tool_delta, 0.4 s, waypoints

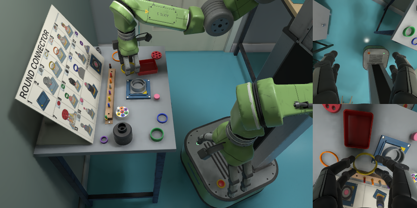R -82 689 678, -1 100 0, 36 1 -93, 46, tips 18 -30 147, 18 31 146, -18 33 146, -18 -31 146. L 185 573 235, 0 100 0, -40 0 92, 126, tips 18 74 147, 18 -74 147, -18 -74 147, -18 74 147. Base. Camera 749, 3 81 58, 100 -4 0

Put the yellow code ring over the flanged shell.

R511574489500501500485t500506499i500491498m500490498r500509498 L500499500500500500500 B500500500
